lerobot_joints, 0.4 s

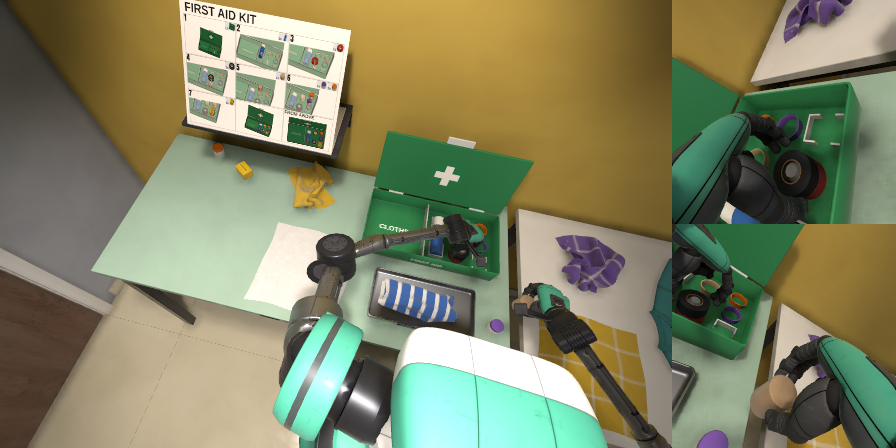R joints 46 67 -50 130 36 -70 59, 473 -207 143, 12 1 -99, 99 3 12, 33, tips 15 22 125, 23 70 125, 6 69 125, -10 43 56, -22 42 51. L joints 67 20 -71 76 51 -55 18, 596 -17 63, 0 0 -100, -81 59 0, 61, tips 15 -9 125, 24 -85 125, 7 -84 126, -10 -41 62, -22 -40 57. Torso joints 271. Base. Camera -14 181 1019, 45 18 -87, 46 -89 5
{"right_j1.pos": 45.8, "right_j2.pos": 67.3, "right_j3.pos": -49.9, "right_j4.pos": 130.3, "right_j5.pos": 36.1, "right_j6.pos": -70.0, "right_j7.pos": 58.7, "right_grip.pos": 34, "right_thumb_x.pos": 15.2, "right_thumb_y.pos": 21.7, "right_thumb_z.pos": 124.5, "right_index_x.pos": 23.3, "right_index_y.pos": 70.0, "right_index_z.pos": 125.3, "right_middle_x.pos": 6.2, "right_middle_y.pos": 68.9, "right_middle_z.pos": 125.2, "right_ring_x.pos": -9.8, "right_ring_y.pos": 43.5, "right_ring_z.pos": 55.5, "right_little_x.pos": -22.0, "right_little_y.pos": 41.7, "right_little_z.pos": 51.0, "left_j1.pos": 66.9, "left_j2.pos": 19.9, "left_j3.pos": -70.5, "left_j4.pos": 75.5, "left_j5.pos": 51.3, "left_j6.pos": -55.5, "left_j7.pos": 18.1, "left_grip.pos": 63, "left_thumb_x.pos": 15.0, "left_thumb_y.pos": -8.7, "left_thumb_z.pos": 124.6, "left_index_x.pos": 24.0, "left_index_y.pos": -84.6, "left_index_z.pos": 125.4, "left_middle_x.pos": 6.9, "left_middle_y.pos": -84.3, "left_middle_z.pos": 125.5, "left_ring_x.pos": -9.7, "left_ring_y.pos": -41.0, "left_ring_z.pos": 62.5, "left_little_x.pos": -21.7, "left_little_y.pos": -39.6, "left_little_z.pos": 56.6, "t1.pos": 271.5, "forward.pos": 0.0, "left.pos": 0.0, "turn_left.pos": 0.0}

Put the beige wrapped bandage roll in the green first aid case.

{"right_j1.pos": 45.8, "right_j2.pos": 67.2, "right_j3.pos": -49.9, "right_j4.pos": 130.3, "right_j5.pos": 36.0, "right_j6.pos": -70.1, "right_j7.pos": 58.7, "right_grip.pos": 18, "right_thumb_x.pos": 17.3, "right_thumb_y.pos": 42.3, "right_thumb_z.pos": 119.6, "right_index_x.pos": 22.6, "right_index_y.pos": 59.2, "right_index_z.pos": 122.4, "right_middle_x.pos": 5.9, "right_middle_y.pos": 60.7, "right_middle_z.pos": 122.5, "right_ring_x.pos": -10.3, "right_ring_y.pos": 43.1, "right_ring_z.pos": 55.5, "right_little_x.pos": -21.4, "right_little_y.pos": 40.9, "right_little_z.pos": 51.3, "left_j1.pos": 69.5, "left_j2.pos": 24.7, "left_j3.pos": -67.6, "left_j4.pos": 83.6, "left_j5.pos": 54.6, "left_j6.pos": -61.3, "left_j7.pos": 17.3, "left_grip.pos": 64, "left_thumb_x.pos": 14.8, "left_thumb_y.pos": -7.9, "left_thumb_z.pos": 124.6, "left_index_x.pos": 23.9, "left_index_y.pos": -84.8, "left_index_z.pos": 125.4, "left_middle_x.pos": 6.8, "left_middle_y.pos": -84.4, "left_middle_z.pos": 125.5, "left_ring_x.pos": -9.7, "left_ring_y.pos": -41.0, "left_ring_z.pos": 65.2, "left_little_x.pos": -21.7, "left_little_y.pos": -39.6, "left_little_z.pos": 58.6, "t1.pos": 271.5, "forward.pos": 0.0, "left.pos": 0.0, "turn_left.pos": 0.0}
